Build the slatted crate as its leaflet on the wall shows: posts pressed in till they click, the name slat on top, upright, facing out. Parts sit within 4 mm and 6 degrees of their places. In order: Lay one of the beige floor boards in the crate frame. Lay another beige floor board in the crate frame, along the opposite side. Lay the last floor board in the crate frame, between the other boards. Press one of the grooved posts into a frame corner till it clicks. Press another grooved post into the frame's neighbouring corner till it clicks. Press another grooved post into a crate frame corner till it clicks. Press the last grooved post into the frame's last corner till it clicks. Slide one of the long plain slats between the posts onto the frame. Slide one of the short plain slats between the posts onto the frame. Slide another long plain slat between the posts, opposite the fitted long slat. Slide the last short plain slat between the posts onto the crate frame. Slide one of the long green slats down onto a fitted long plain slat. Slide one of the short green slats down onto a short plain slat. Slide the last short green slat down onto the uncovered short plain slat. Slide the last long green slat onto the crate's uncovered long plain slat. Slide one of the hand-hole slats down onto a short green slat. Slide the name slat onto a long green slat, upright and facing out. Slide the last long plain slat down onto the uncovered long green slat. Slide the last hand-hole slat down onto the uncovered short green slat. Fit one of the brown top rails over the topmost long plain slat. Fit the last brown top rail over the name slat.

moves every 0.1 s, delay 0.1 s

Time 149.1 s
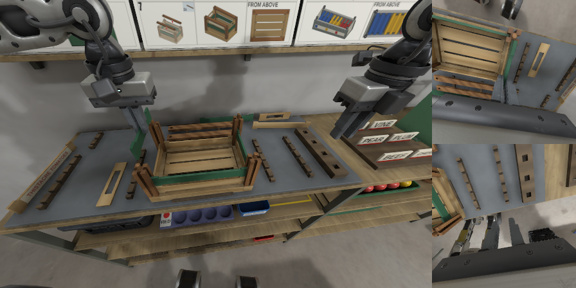C544 R573557315500600500599500512022e620515261 L453557320499600503401500487005e391509284

L499516500
L499514499
L500508499501499500500
L500504499
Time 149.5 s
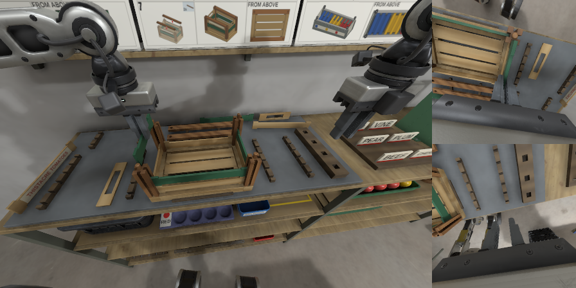C544 R573557315500600500599500512022e620515261 L453562319499600504401500487005e390511284

L500503498
L500504499498500499500
L500506500496500499500
hold
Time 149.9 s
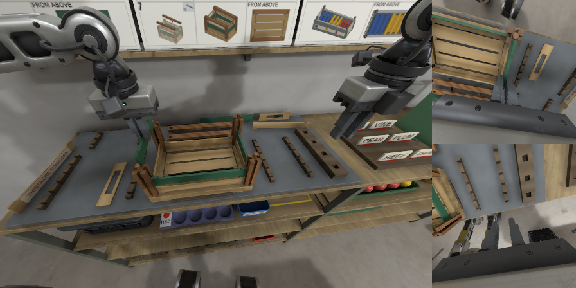C544 R573557315500600500599500512022e620515261 L453564319500600503401500487005e389512284

hold
hold
L500507500
L500514500
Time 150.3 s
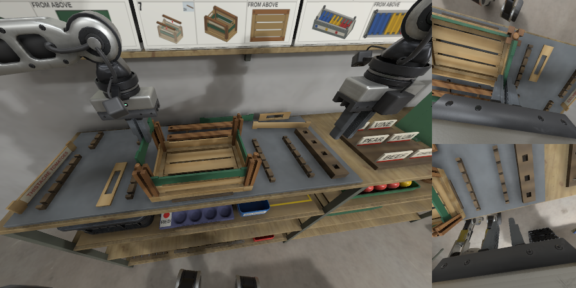C544 R573557315500600500599500512022e620515261 L453565319500600501401500487005e390512284

L500522500
L500528500e500507502
L500528500
L500524500
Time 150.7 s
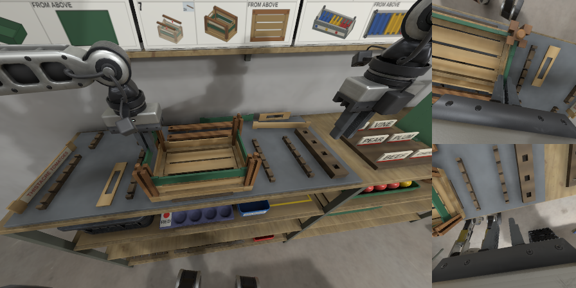C544 R573557315500600500599500512022e620515261 L453575319500600501401500487005e390515285

L500517500
L500510500499500500517
L500505500
hold
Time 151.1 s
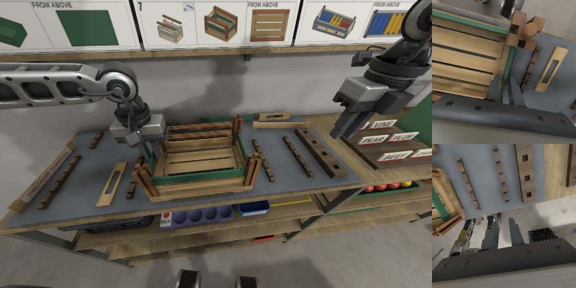C544 R573557315500600500599500512022e620515261 L453582319500600500401500487022e390518286

hold
L500498500
L500493500
L500487500
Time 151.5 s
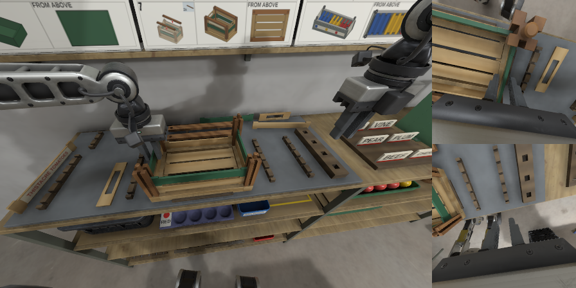C544 R573557315500600500599500512022e620515261 L453581319500600500401500487022e390518286

L501481501
L502475503
L506470508
L510469514
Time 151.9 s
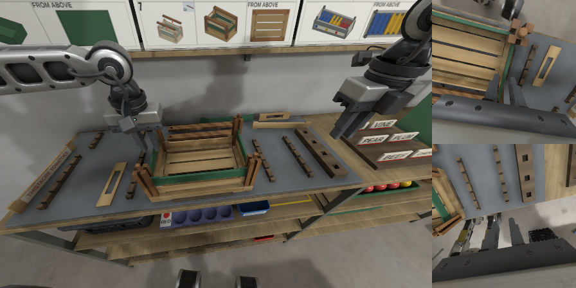C544 R573557315500600500599500512022e620515261 L454572320500600500401500486022e390516286

L513469519e518483512
L514471521e520482512
L512479516
L507488510
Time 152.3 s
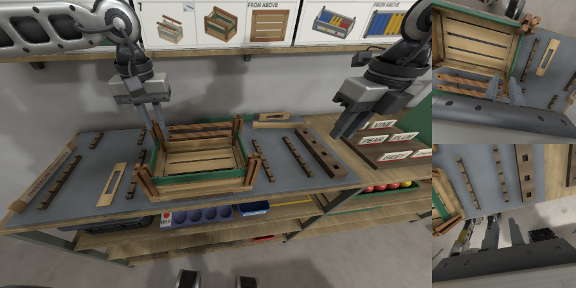C544 R573557315500600500599500512022e620515261 L459559329500600500401500487022e397509290

L503494505
hold
hold
hold
B500500504
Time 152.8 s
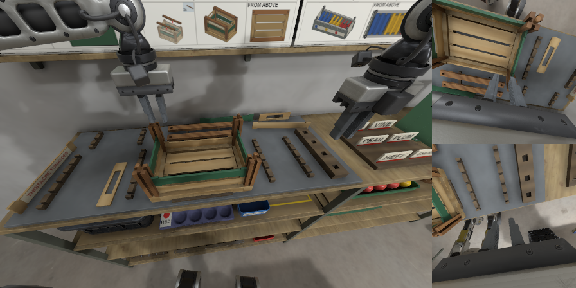C544 R573557315500600500599500512022e620515261 L461557330500600500401500487022e400507292

B500500515
B500500531
R499500501 B500500546
R498500501500499500500 L498500500 B500500557
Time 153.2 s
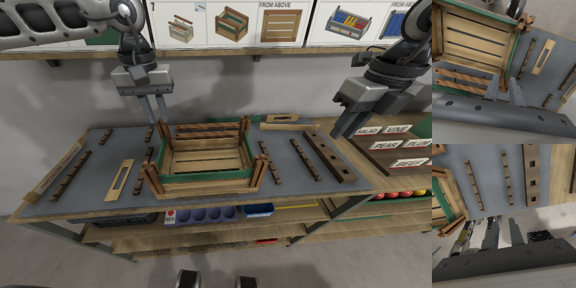C544 R573557315500600500599500512022e620515259 L461557330500600500401500487022e401507294

B500500564
B500500568
B500500567
B500500561
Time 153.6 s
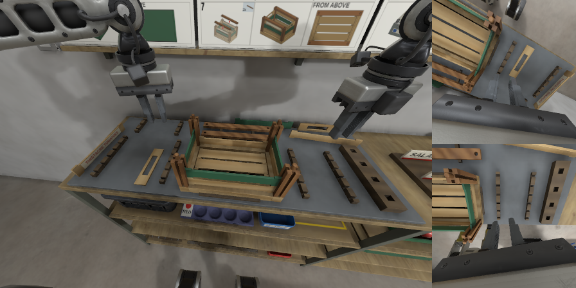C544 R573557315500600500599500513022e621515258 L460557330500600500401500487022e402507294

B500500552
B500500539
R501500500 B500500524
L501500500 B500500509
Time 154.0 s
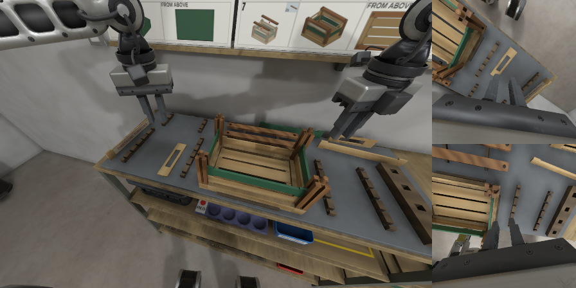C544 R573557315500600500599500513022e620515261 L460557330500600500401500487022e400507293

R502500499 L502500500
hold
hold
hold
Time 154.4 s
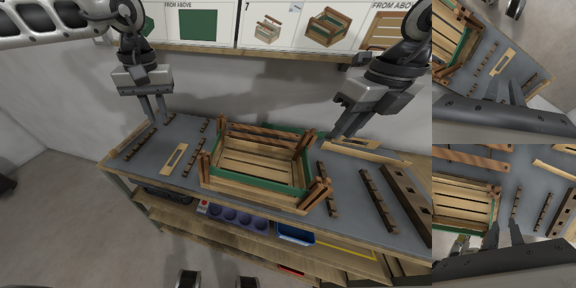C544 R574557315500600500599500513022e620516261 L461557330500600500401500487022e400507292

R501500501500498499500 L500498500500501500500
R503501503501495498500 L500498500500503500500
R504505506501490497500 L499510499500507500500
R506510509502487495500 L498526498500510500522
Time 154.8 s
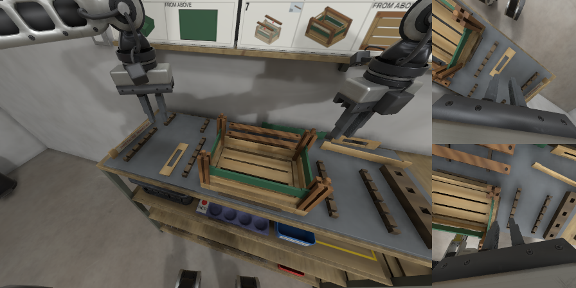C544 R574557316502600501598498519022e620515262 L461556330500600500400500490022e400507292

R508514513503485494500 L498540498500512500500
R509517515503484494500 L499547498500513500524
R510519517503485494500 L499549498500514500500e497519503
R510519519504485494500 L498549498500513500500e497518502
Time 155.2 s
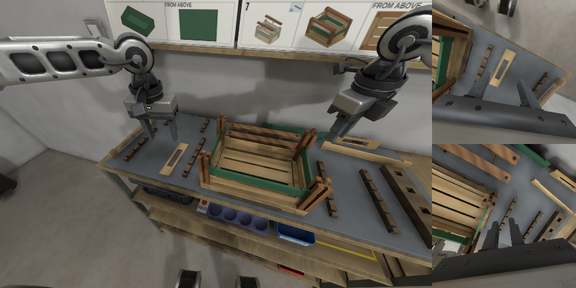C544 R578564322510599506591489541022e619517264 L460575329500600500400500509060e398515293

R511518522504484495500 L498547498500512500500e499519503
R511517525504484495500 L498543498500512500500e500519503
R511515530505485495500 L499532499500508500500e502513503
R510514533505485495500 L500520500501503500500
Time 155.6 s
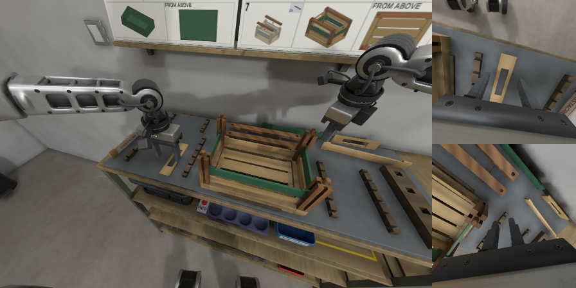C544 R583572333515598515577479560022e618520266 L459595328500600499404500527060e398523294

R508515534505484495500 L500509500501501500500
R505517535505484495500
R499518534506485496500 L500500500
R494520532506484496500
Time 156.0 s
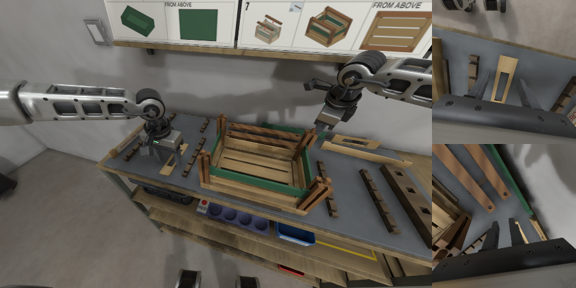C544 R586579348517595526559469575022e615523272 L459598328500600500404500529060e398525295

R491521532505484496500e488506515
R489519531504484496500
R489511528503486497500
R492505524502488499500
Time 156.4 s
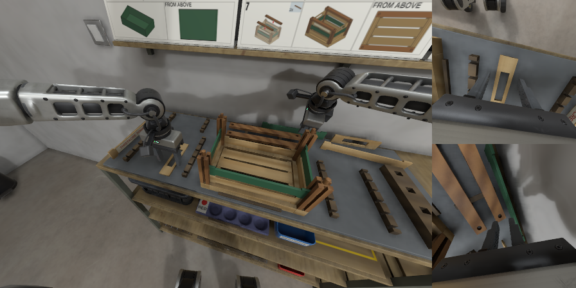C544 R582587362515592536537461584022e609526279 L459598329500600500404500529060e398525295

R495502519501491500500
R497502513501494500500
R498501506501497500500
hold
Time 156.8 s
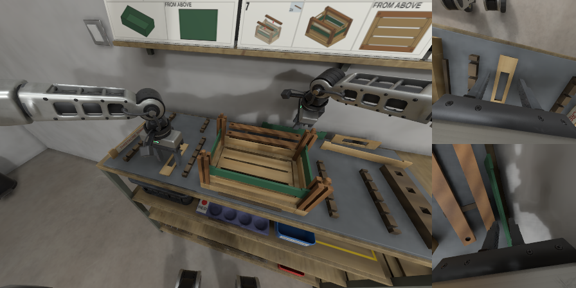C544 R580589369512591539526459588022e605528283 L459598329500600500404500529060e398525295

hold
hold
hold
R502506502
R503512504
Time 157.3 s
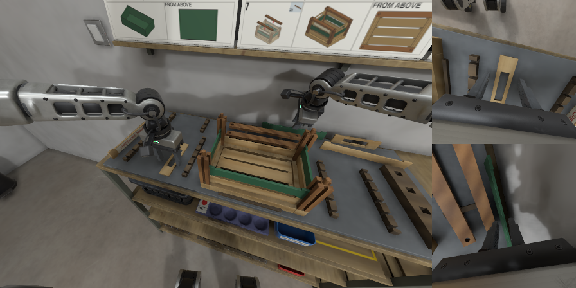C544 R580589369511591539526459587022e605528283 L459598329500600500404500529060e398525295

R503516505
R503517506
R502516507
R501513506500500500497
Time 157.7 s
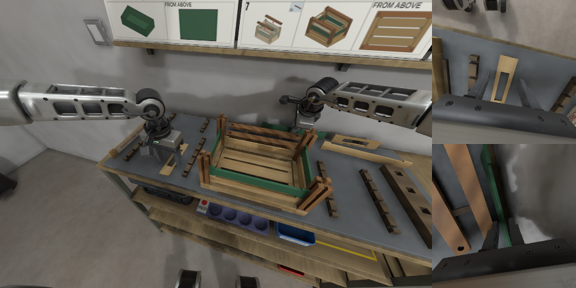C544 R581596372511591539526459588022e603531285 L459598329500600500404500529060e398525295

R500507502
R500502498
hold
hold
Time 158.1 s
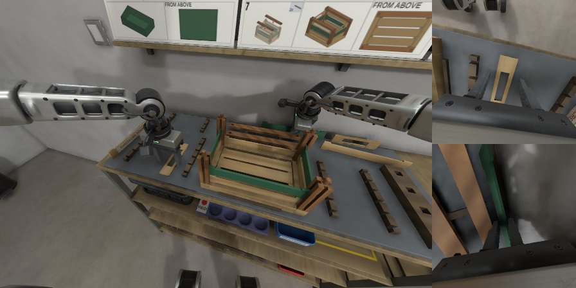C544 R581598372511591539526459588019e602533286 L459598329500600500404500529060e398525295

hold
R500500500500500500481
hold
hold
